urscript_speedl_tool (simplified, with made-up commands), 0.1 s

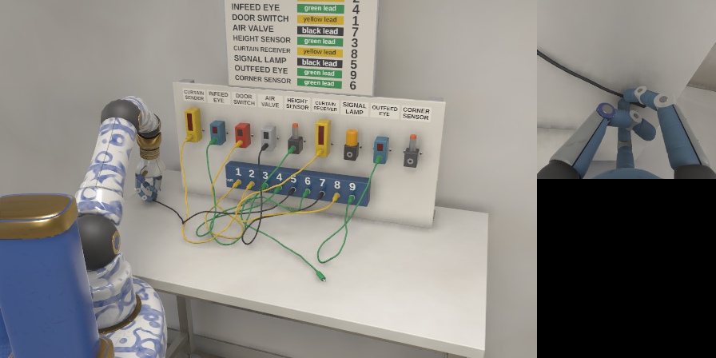R -391 766 1567, -8 99 6, -79 -10 60, 13, tips 0 28 100, 8 0 142, -8 0 142. Base. Camera 781, -1 41 91, 100 2 0

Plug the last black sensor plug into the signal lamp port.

speedl(in_tool([-0.001, 0.006, -0.046, 0.00, 0.00, 0.00]), a=5)
rq_move(234)
set_thumb([0.000, 0.000, 0.000])
set_index([0.000, 0.000, 0.000])
set_middle([0.000, 0.000, 0.000])
set_base([0.000, 0.000, 0.00])
